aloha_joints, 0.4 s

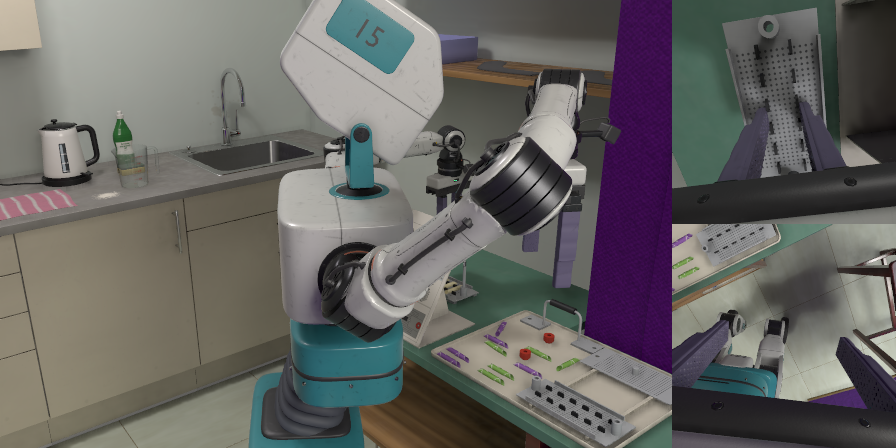R joints 144 36 -105 104 -44 98 -115, 342 -147 406, 0 0 -100, 0 -100 0, 128. L joints 108 89 -104 78 -91 93 -69, 369 632 166, 1 1 -100, -85 -53 -2, 37. Torso joints 375. Base. Camera -27 -1095 821, 5 94 -34, 100 -6 -2
[1.888, 1.550, -1.816, 1.357, -1.592, 1.627, -1.204, 0.29, 2.521, 0.635, -1.841, 1.820, -0.768, 1.710, -2.004, 1.00, 0.375, 0.000, 0.000, 0.000]

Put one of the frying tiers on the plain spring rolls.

[1.835, 1.624, -1.839, 1.445, -1.589, 1.559, -1.185, 0.00, 2.523, 0.636, -1.840, 1.823, -0.768, 1.709, -2.003, 1.00, 0.375, 0.000, 0.000, 0.000]
